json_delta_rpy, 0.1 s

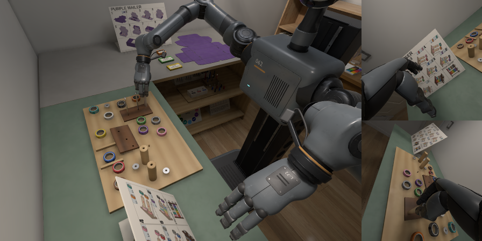R 514 -326 107, 4 0 -100, 50 86 2, 7, tips 17 33 123, 24 53 124, 6 59 125, -14 43 56. L 498 322 269, 0 0 -100, -100 0 0, 96, tips 17 13 122, 29 -106 123, 6 -107 125, -18 -107 121. Base. Camera 707 388 660, -34 -62 -71, -90 44 5

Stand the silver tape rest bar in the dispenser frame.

{"right": {"position": {"x": 0.0, "y": -0.1, "z": 3.7}, "grip": 0.16, "thumb": {"thumb_x": 0.0, "thumb_y": -3.6, "thumb_z": 0.0}, "index": {"index_x": 0.6, "index_y": 6.3, "index_z": 0.0}, "middle": {"middle_x": 0.0, "middle_y": 3.3, "middle_z": 0.0}, "ring": {"ring_x": -0.1, "ring_y": 0.1, "ring_z": 1.5}}}
